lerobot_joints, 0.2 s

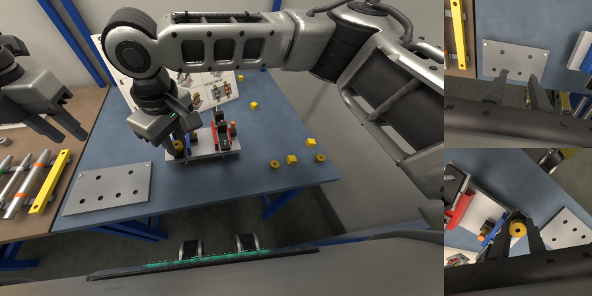R joints 93 2 -87 98 93 -93 42, 335 78 137, 1 1 -100, -82 57 0, 26. L joints 100 72 -84 124 -79 101 -126, 344 284 187, 0 0 -100, 2 -100 0, 36. Torso joints 380. Base. Head -6 54. Camera 113 -7 423, 58 -6 -81, -10 -100 0
{"right_j1.pos": 92.7, "right_j2.pos": 1.8, "right_j3.pos": -86.7, "right_j4.pos": 98.3, "right_j5.pos": 92.8, "right_j6.pos": -92.6, "right_j7.pos": 41.5, "right_grip.pos": 24, "left_j1.pos": 100.1, "left_j2.pos": 71.7, "left_j3.pos": -83.9, "left_j4.pos": 123.8, "left_j5.pos": -78.5, "left_j6.pos": 101.0, "left_j7.pos": -125.6, "left_grip.pos": 32, "t1.pos": 380.5, "forward.pos": 0.0, "left.pos": 0.0, "turn_left.pos": 0.0, "pan.pos": -5.7, "tilt.pos": 54.4}

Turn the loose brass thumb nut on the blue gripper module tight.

{"right_j1.pos": 92.6, "right_j2.pos": 1.9, "right_j3.pos": -86.7, "right_j4.pos": 98.4, "right_j5.pos": 93.0, "right_j6.pos": -92.7, "right_j7.pos": 70.5, "right_grip.pos": 0, "left_j1.pos": 100.1, "left_j2.pos": 71.7, "left_j3.pos": -83.9, "left_j4.pos": 123.8, "left_j5.pos": -78.5, "left_j6.pos": 101.1, "left_j7.pos": -125.6, "left_grip.pos": 32, "t1.pos": 380.4, "forward.pos": 0.0, "left.pos": 0.0, "turn_left.pos": 0.0, "pan.pos": -5.7, "tilt.pos": 54.2}
